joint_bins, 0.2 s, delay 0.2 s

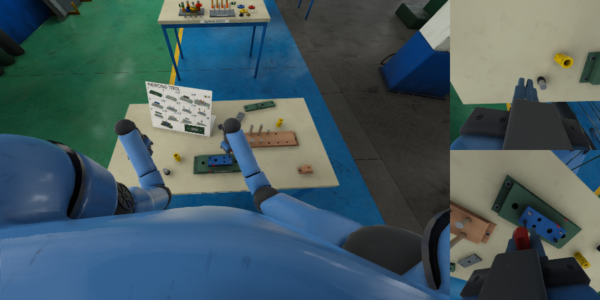R joints -33 20 86 0 -107 157, 478 47 139, 0 1 -100, -83 56 1, 21. L joints 40 11 102 0 -112 -41, 395 479 145, 0 0 -100, -2 -100 0, 5. Torso joints 828. Base. Camera 94 11 875, 46 8 -88, 16 -99 0

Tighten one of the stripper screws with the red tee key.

128 129 128 128 126 60 23 128 128 127 128 128 128 20 128 128 128 128
